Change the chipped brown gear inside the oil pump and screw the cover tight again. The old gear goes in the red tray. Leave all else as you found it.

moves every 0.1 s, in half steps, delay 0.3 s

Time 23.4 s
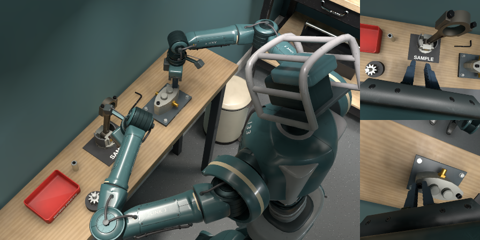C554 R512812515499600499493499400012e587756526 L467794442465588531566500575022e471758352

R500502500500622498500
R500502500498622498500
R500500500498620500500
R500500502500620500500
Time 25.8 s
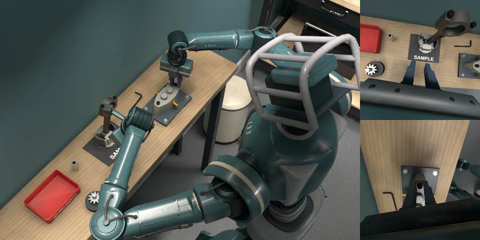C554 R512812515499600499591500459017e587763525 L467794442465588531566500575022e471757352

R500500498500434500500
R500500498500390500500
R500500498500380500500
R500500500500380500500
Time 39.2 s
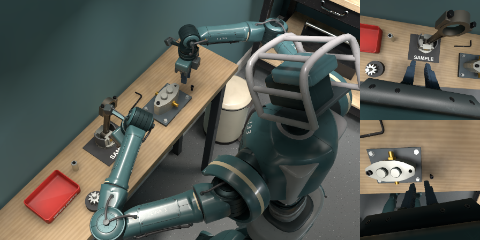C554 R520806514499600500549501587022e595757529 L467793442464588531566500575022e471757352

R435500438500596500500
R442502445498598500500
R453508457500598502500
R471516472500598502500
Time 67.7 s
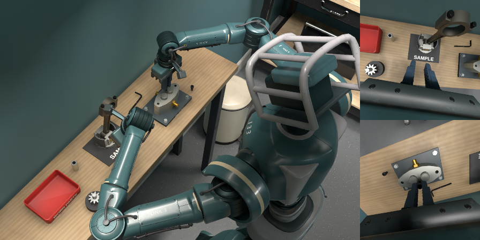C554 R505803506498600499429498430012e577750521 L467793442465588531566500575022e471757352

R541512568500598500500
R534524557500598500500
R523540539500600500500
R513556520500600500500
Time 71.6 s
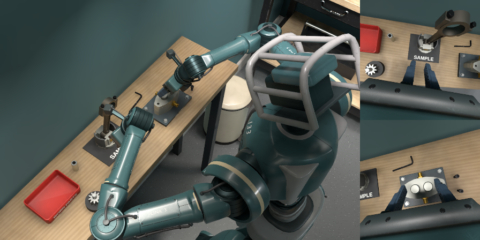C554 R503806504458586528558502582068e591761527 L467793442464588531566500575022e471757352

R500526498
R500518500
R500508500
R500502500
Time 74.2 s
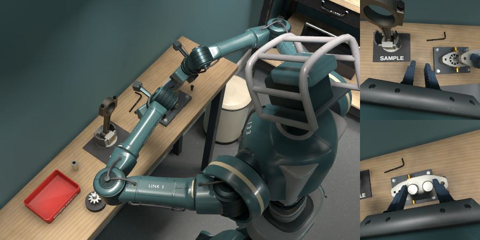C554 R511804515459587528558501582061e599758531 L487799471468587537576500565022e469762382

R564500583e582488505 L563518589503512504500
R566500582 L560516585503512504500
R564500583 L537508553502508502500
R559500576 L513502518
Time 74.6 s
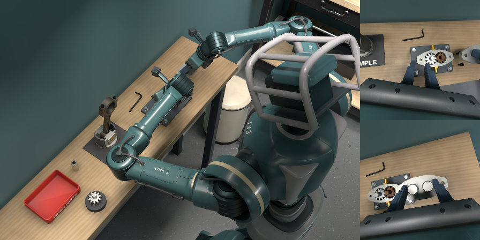C554 R525804532459587528557501582061e618758534 L501803490470586542582500558022e476765402

R536498547
R513498516
hold
hold
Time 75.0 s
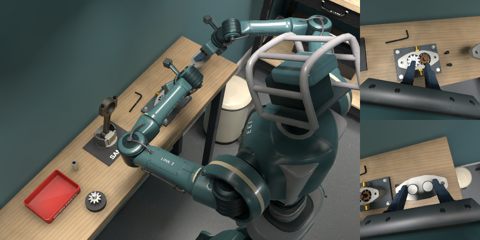C554 R538804548459587528558501582061e634756533 L508804500471585544584501554022e482765414

hold
R500498500
L501506506
L505516519500502500500
L506524527
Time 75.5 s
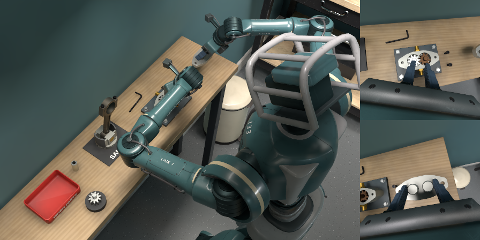C554 R538804549459587528558501582061e635756533 L508804500471585544584501554022e482765413

L504524528
L500524522
L497524517502502500500
L494524513
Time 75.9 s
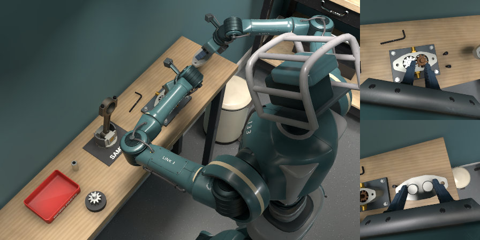C554 R538804549459587528558501582061e635756533 L509808504472585544585501553022e484767416

L492522511
L493516509
L497510505
L500504502
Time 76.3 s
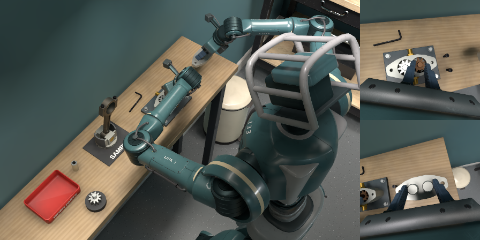C554 R538804549459587528558501582061e635756533 L508813507472585545585500553022e486769417

hold
L500500500
L500500500500500500478
hold
L500502500
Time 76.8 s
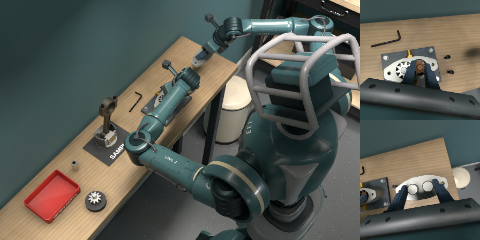C554 R538804549459587528558501582061e635756533 L507815508472585545585500553022e486770418

hold
hold
hold
L500488500
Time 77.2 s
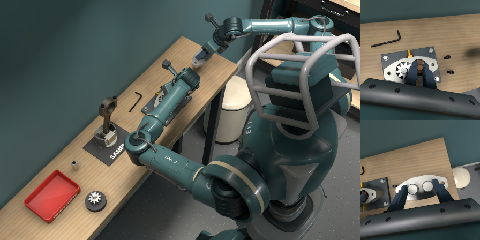C554 R538804549459587528558501582061e635756533 L507815508472585545585500553013e486770418

L500474500
L500462500
L500458498500498500500
L499448496500494498500
L494442489500490498500
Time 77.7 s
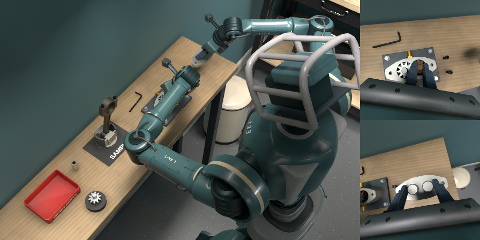C554 R538804549459587528558501582061e635756533 L507812508472585544585500553013e486769418

L480452463498486500500e478474479
L465472435498484500500e464482455
L454490414498484498500
L450496405500486498500
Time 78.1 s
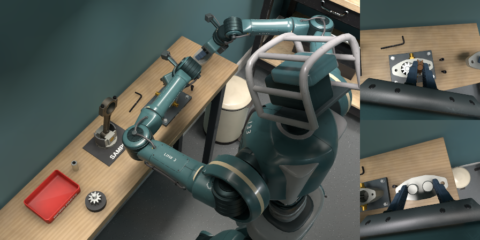C554 R538804549459587528558501582061e635756533 L506801507471586543582500557013e485764419

L447500401500486498500
L448500403498484498500
L448502403498484500500
L446500403498484500500
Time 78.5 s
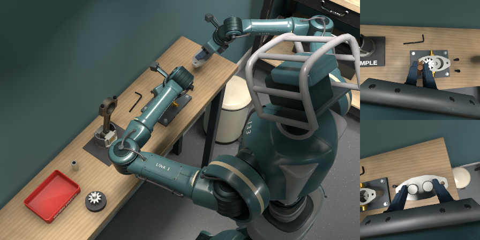C554 R538804549459587528558501582061e635756533 L496799488467586539575499566013e477762406

L442500406498484500500
L439500411498486500500
L434500416500486500500
L428498420500484500500e499484405
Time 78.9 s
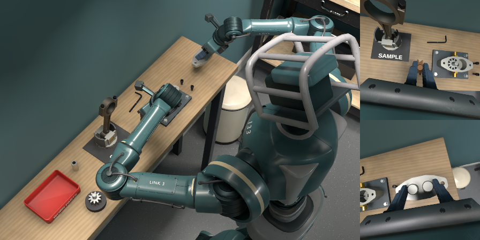C554 R538804549459587528558501582061e635756533 L485799468463587534567500574013e470763386

L425500425498484500500
L419498428498486500500
L416498433500486500500
L410498434500484502500
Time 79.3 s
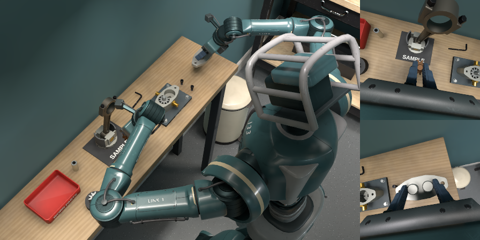C554 R538804549459587528558501582061e635756533 L470799450460587529559500581013e469761366

L411498435500484502500
L409498436500484502500
L411498437500486502500
L413500437500486502500e515488465
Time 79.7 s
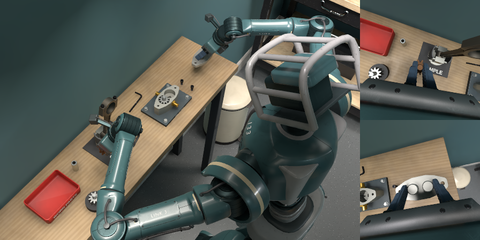C554 R538804549459587528558501582061e635757533 L452799436456587524550500587013e471759350

L415504437500484502500e513488469
L423510438500484502500e512490474
L431518438500486502500
L437522439500486502500
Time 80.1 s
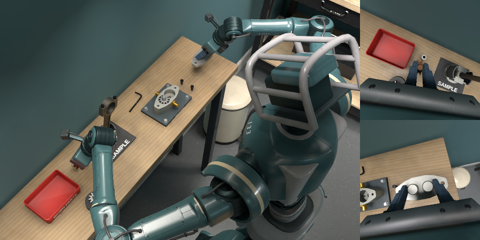C554 R538804549459587528558501582061e635756533 L433799423453586520540500592013e475757340

L446530440500486502500
L450532443501486504500
L470520464501490504500
L492506487
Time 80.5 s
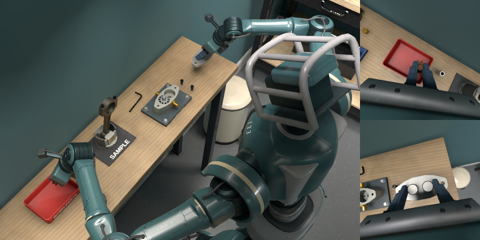C554 R538804549459587528558501582061e635756533 L418804410451586515530500596013e477756335

hold
hold
hold
hold
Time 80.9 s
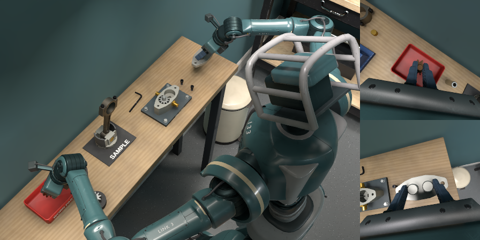C554 R538804549459587528558501582061e635756533 L413808404449585512524501597013e479757332

L500498502
hold
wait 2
L502520500
L502542500
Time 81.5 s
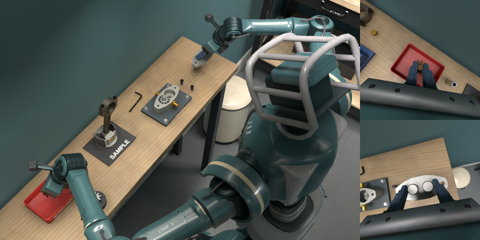C554 R538804549459587528558501582061e635756533 L413808404449585512524501597013e479757333

L502554500
L500548500
L500532500
L500516500500500498513
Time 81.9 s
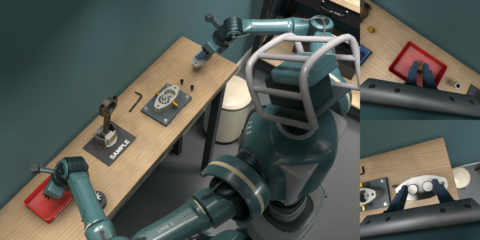C554 R538804549459587528558501582061e635756533 L413814404449585512524501597013e479758333

L502506500
L502504500500500500500
hold
hold
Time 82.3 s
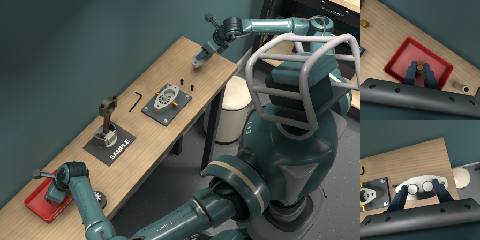C554 R538804549459587528558501582061e635756533 L413820405449585512524500597024e478760334

L500500498
hold
hold
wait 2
L510484498
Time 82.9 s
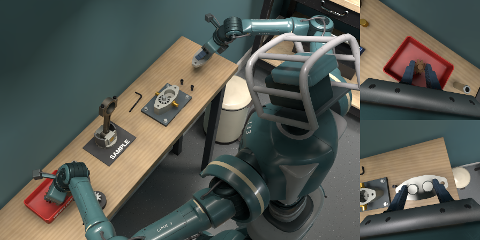C554 R538804549459587528558501582061e635756533 L413820404449585512524500597026e478760334

L517466495
L518450497
L518446497500502498500
L532454497
L552466494500504498500
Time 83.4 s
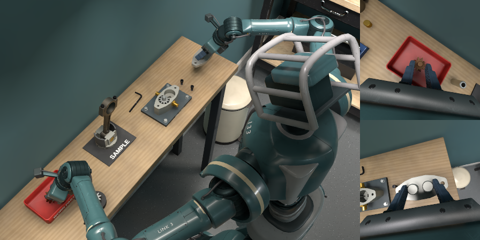C554 R538804549459587528558501582061e635756533 L415815404449585512524500597026e479758332

L574484494
L586498492500502498500
L594504493500504498500
L594504493500504498500
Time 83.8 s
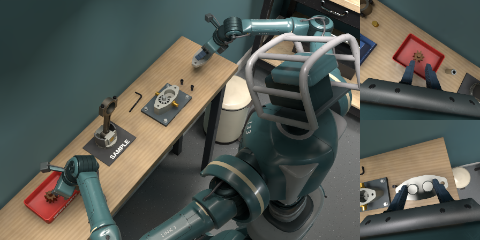C554 R538804549459587528558501582061e635756533 L424806403450586513526500597026e482755328

L596506493499504496500
L588506492
L554502495
L520502499
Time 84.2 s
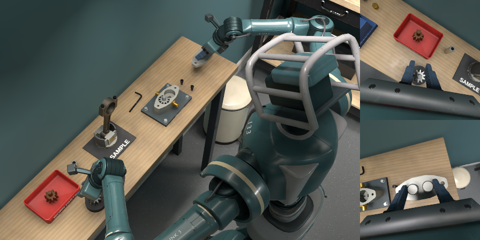C554 R538804549459587528558501582061e635756533 L444807401451586514528500596026e487752321

L502502500
hold
L500502500500498500500
L496510503500488500500
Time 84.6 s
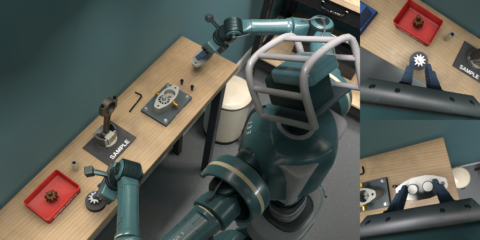C554 R538804549459587528558501582061e635756533 L453807400452587515529500596026e489751318

L493520505500476500500
L491524508500472500500
L491524508500474500500
L490524504500484500500
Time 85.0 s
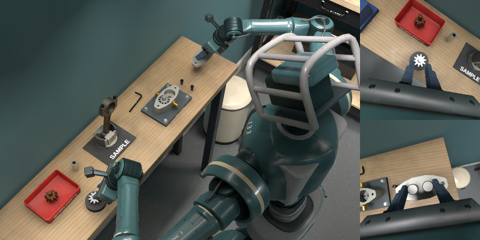C554 R538804549459587528558501582061e635756533 L453809401452587512524500597026e488751319

L488526502
L486526500
L486522500
L490514500
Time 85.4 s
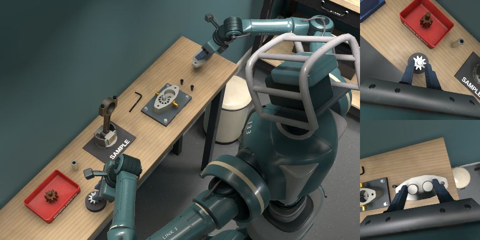C554 R538804549459587528558501582061e635756533 L451814402450587504508500600026e484756325

L496508501
hold
hold
L500498500500500500474
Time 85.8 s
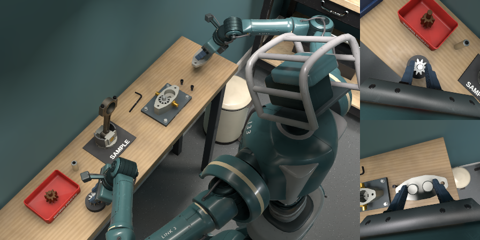C554 R538804549459587528558501582061e635756533 L448818402450587504508500600026e483757326

L500500500
hold
hold
hold
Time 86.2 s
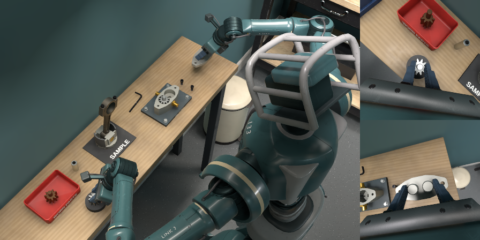C554 R538804549459587528558501582061e635756533 L448818402450587504509500600018e483757326

hold
L500488500
L500472500
L500448502500508498500
L505436507498516498500
L515440528500520498500e493486507
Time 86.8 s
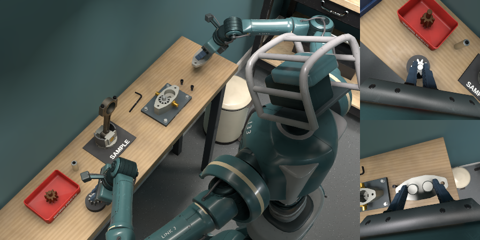C554 R538804549459587528558501582061e635756533 L448818402451587504509500600013e483757326

L526460548499520496500
L538478571499520496500
L546492586500520498500
L549498591500520498500
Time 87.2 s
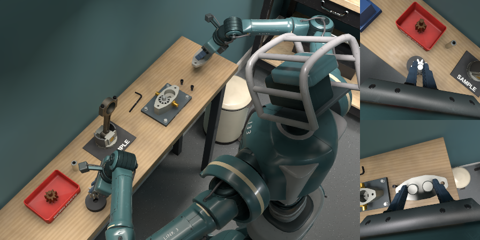C554 R538804549459587528558501582061e635756533 L450806404453588508518501598013e483754325

L549498589500520498500
L549496587500522498500
L547494588500522500500e475514583
L547496590502522500500e480508588
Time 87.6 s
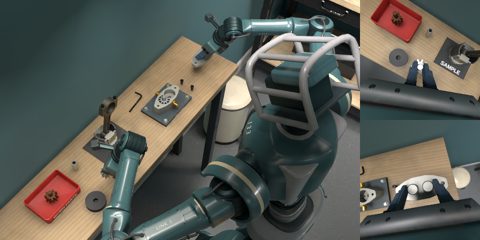C554 R538804549459587528558501582061e635756533 L459804421456589514532501595013e476758338

L549496589502520500500e484508590
L551496589502520498500e490510591
L551496589502520498500e497510592
L549496587502522500500e502506589
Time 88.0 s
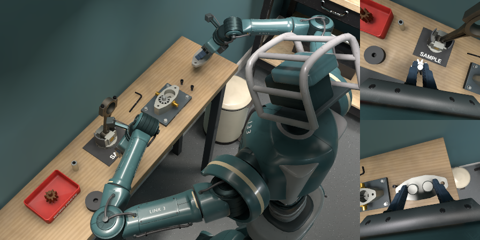C554 R538804549459587528558501582061e635756533 L469803440459589521547501588013e470761357

L549496587502522502500e506504586
L549494587502520502500e510500584
L549496589502520500500
L549494587502522502500
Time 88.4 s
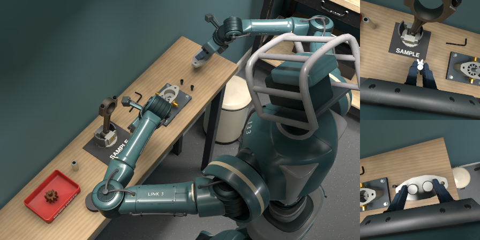C554 R538804549459587528558501582061e635756533 L480803459464589527560500580013e469764376

L549496587502522502500
L549496587502520502500
L549496587502520502500
L549494587504520501500
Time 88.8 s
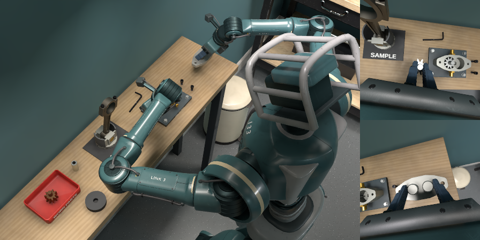C554 R538804549459587528558501582061e635756533 L490802478468589533571500570013e472764394

L548494583504520501500
L540502571503518504500
L529510552503514504500
L515522528
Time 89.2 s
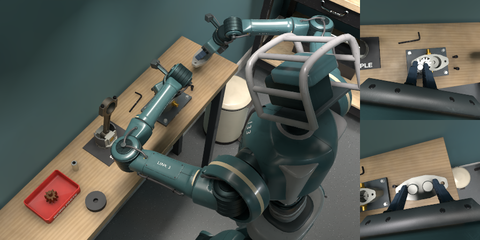C554 R538804549459587528558501582061e635756533 L500801497472588539581500559013e479763410

L506528509
L502520500
hold
hold
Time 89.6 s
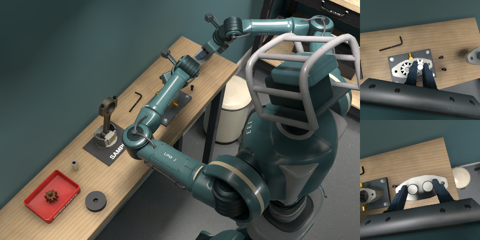C554 R538804549459587528558501582061e635756533 L507803508475587543586500550013e485764419

hold
hold
L500504500500502500500
L500508500500506500500
L500514498
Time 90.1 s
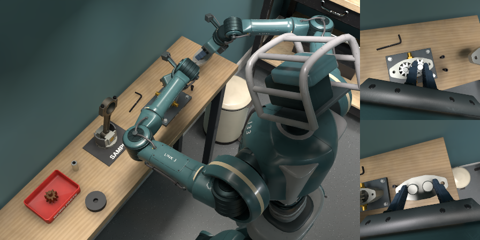C554 R538804549459587528558501582061e635756533 L507806508475587543586500550013e485765419

L500516498
L500518500
L500516500
hold
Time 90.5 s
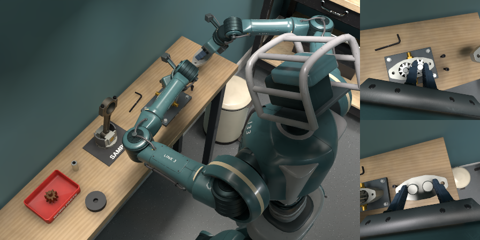C554 R538804549459587528558501582061e635756533 L507808508476587543588500548013e485766418

hold
hold
L500506500
L500514500
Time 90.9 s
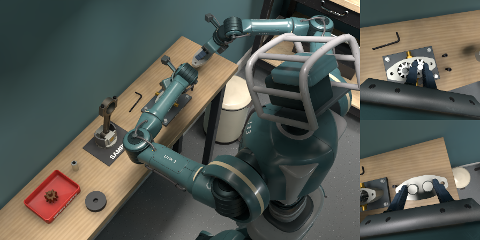C554 R538804549459587528558501582061e635756533 L507811508476587543588500548013e485768418

L502518498
L500514500
L500510500
L500506500
hold
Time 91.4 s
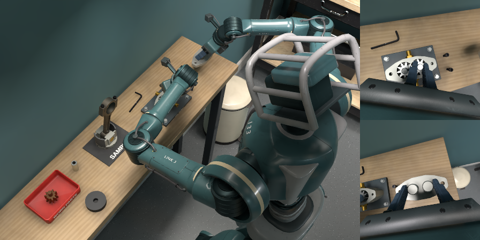C554 R538804549459587528558501582061e635756533 L507814508476587543588500548013e486769418

hold
L500502500500500500510
L500502500500500500509
hold
